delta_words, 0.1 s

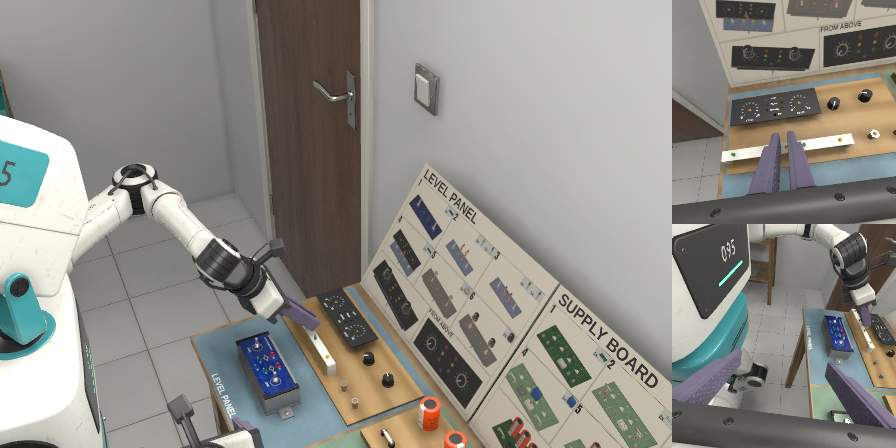R -226 877 705, -30 61 73, 93 0 38, 128. L -73 998 1089, 57 78 26, 42 0 -91, 11. Camera 1056, -1 58 82, 100 2 0

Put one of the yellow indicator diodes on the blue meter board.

R right 0 L down 4 near 1 tipaway 0
